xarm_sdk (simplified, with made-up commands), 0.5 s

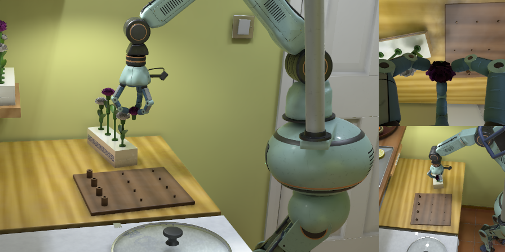R 445 262 189, 0 0 -100, -17 99 1, 36, tips 0 -28 132, 22 12 131, -21 12 131. Base. Camera -255 1771 661, 31 -90 -29, -94 -34 6
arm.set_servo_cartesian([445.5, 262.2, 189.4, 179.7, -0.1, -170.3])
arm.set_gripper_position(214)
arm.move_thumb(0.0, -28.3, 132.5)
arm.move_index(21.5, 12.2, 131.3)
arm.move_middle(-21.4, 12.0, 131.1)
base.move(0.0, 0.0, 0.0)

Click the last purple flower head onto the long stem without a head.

arm.set_servo_cartesian([533.7, 191.8, 234.7, 180.2, -0.1, -173.8])
arm.set_gripper_position(125)
arm.move_thumb(0.0, -23.7, 129.9)
arm.move_index(14.5, 8.3, 128.3)
arm.move_middle(-14.9, 9.0, 128.6)
base.move(-0.1, 0.1, 0.0)
